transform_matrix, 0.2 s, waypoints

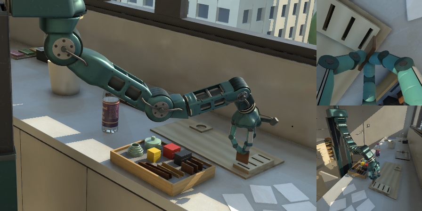R 690 -42 959, 1 0 -100, -92 -40 -1, 3, tips 0 -14 153, 7 4 151, -7 4 151. Base. Camera -145 -1353 1663, 34 87 -35, 94 -34 7
matrix: 0.399 -0.917 0.008 0.690 -0.917 -0.399 0.002 -0.042 0.001 -0.008 -1.000 0.959; gripper: 0.003; thumb: 0.000 -0.014 0.153; index: 0.007 0.004 0.151; middle: -0.007 0.004 0.151
base: 0.000 0.000 0.000

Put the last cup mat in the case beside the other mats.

matrix: 0.407 -0.913 0.015 0.647 -0.914 -0.407 0.007 -0.038 0.000 -0.017 -1.000 0.975; gripper: 0.000; thumb: 0.000 -0.001 0.147; index: -0.001 -0.004 0.145; middle: 0.000 -0.002 0.145
